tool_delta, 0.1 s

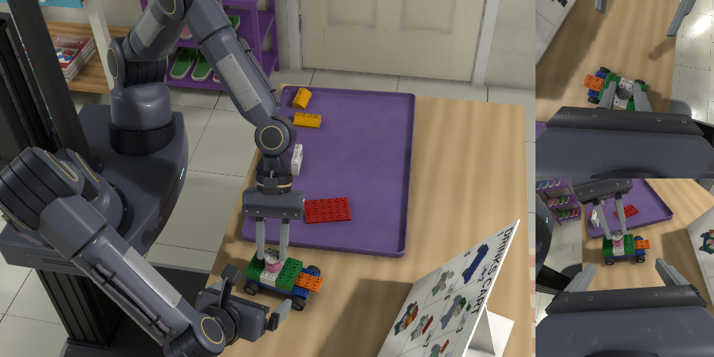R -91 973 688, 33 57 75, 92 0 -40, 110. L -62 999 803, -9 81 -57, -99 0 16, 31. Base. Camera 1093, -5 71 71, 100 7 0

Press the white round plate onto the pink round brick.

R500500500 L496499503500500500469 B500500500
